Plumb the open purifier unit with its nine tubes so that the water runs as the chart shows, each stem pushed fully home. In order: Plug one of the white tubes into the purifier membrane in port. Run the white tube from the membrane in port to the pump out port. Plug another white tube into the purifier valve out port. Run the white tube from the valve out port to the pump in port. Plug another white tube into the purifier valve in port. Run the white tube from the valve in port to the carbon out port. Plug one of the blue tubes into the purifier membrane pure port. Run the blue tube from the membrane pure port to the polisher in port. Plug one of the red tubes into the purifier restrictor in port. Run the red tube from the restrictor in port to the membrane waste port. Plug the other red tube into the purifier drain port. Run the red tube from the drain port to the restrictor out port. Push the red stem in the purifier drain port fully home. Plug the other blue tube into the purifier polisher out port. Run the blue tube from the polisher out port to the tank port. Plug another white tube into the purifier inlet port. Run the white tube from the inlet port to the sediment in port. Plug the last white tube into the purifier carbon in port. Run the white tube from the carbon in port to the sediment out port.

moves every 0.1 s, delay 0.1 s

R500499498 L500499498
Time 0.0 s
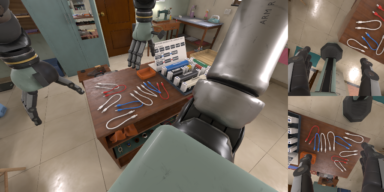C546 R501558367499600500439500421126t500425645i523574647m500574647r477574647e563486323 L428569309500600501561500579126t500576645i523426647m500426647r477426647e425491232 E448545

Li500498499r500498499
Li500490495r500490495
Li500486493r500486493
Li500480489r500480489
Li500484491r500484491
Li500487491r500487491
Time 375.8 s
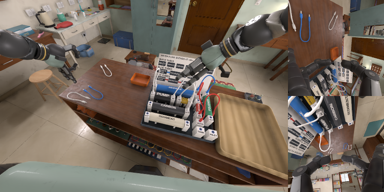C551 R550575347445579527448493415024t500478629i523601631m500520630r477603629e635523264 L416577369525567570535427558023t500521629i523398629m500480631r477397629e360548259 E506550

B483440496
B484440497
B484442497
B485445496
B487451497
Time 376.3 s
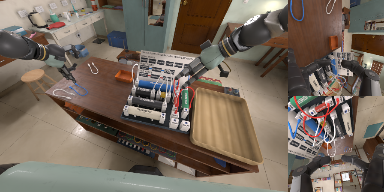C551 R549575347444578527448493415024t500478629i523601631m500520630r477603629e630522267 L415577369525567570535427558023t500521629i523398629m500480631r477397629e356548261 E506550

B489461498
B492472498
B495483498
hold
hold
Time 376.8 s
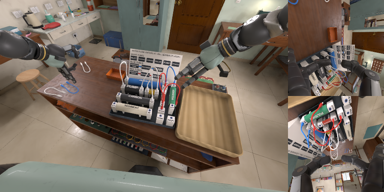C551 R548575348444578527449493415024t500478629i523601631m500520630r477603629e632522266 L414577370525567570535427558023t500521629i523398629m500480631r477397629e358548260 E506550

hold
hold
hold
hold
hold
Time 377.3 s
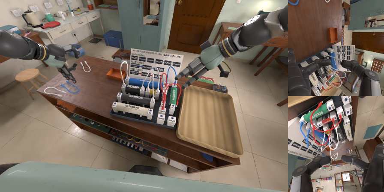C551 R549575347444578527448493415024t500478629i523601631m500520630r477603629e633522266 L415577369525567570535427558023t500521629i523398629m500480631r477397629e358548260 E506550

hold
hold
R519510505493499502500
R538521511485497505500
R546527514482496506500
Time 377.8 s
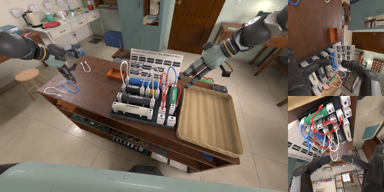C551 R557579350441579518451482415024t500478629i523601631m500520630r477603629e634524268 L415577369525567570535427558023t500521629i523398629m500480631r477397629e359548260 E506550

R543526513483496505500
R537526511485497504500
R530528509487498502500
R518531506492498501500
R508533504495499501500
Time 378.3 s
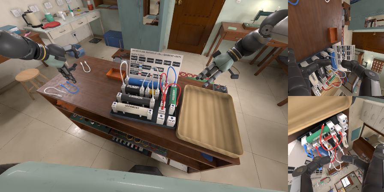C551 R575597355435576493458457420024t500478629i523601631m500520630r477603629e625526281 L415577369525567570535427558023t500521629i523398629m500480631r477397629e359548259 E506550

R501535502e495513512
R497536501
R496536500
R495536500
R495535501
